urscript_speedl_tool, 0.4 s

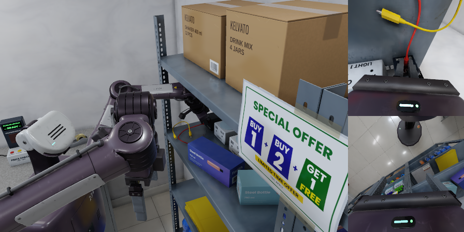R -85 437 451, 0 100 0, 13 0 99, 110. L 119 716 1235, 31 86 40, -34 -30 89, 11. Base. Camera 2012, -3 48 88, 100 6 0

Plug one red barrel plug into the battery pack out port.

speedl(in_tool([0.001, -0.002, 0.000, 0.00, 0.00, 0.00]), a=5) # right
rq_move(0) # right
speedl(in_tool([0.000, -0.001, -0.001, 0.00, 0.00, 0.00]), a=5) # left
rq_move(201) # left
set_base([0.000, 0.000, 0.000])
